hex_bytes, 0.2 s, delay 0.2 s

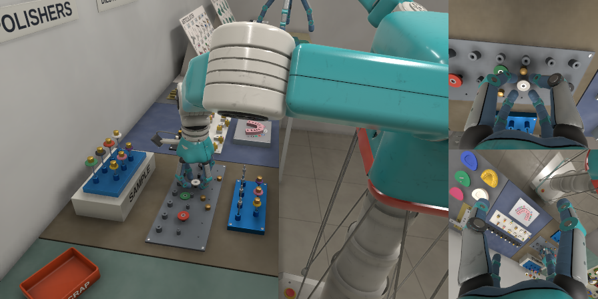R 175 159 884, 0 100 0, -26 0 -97, 126, tips 0 -73 123, 72 0 123, 0 72 123, -72 0 123. L -50 463 567, 0 100 0, -66 0 75, 29, tips 0 22 123, 22 0 123, 0 -21 123, -22 0 123. Camera 1341, 2 55 84, 100 -4 0

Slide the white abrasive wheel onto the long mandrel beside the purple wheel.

800800800800800800000800800800800800800800800800800800800800800800800800800D708007EC8007E9800801800813801818800801
